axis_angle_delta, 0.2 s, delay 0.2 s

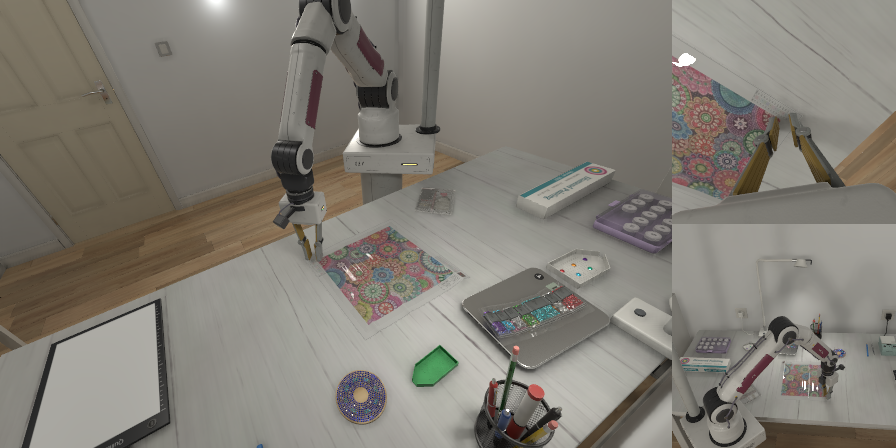R 556 -90 25, 1 0 -100, 1 -100 0, 20. Camera 1106 202 561, -75 -29 -59, -28 95 -12

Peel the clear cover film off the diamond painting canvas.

position: 0.1 -0.1 -0.4
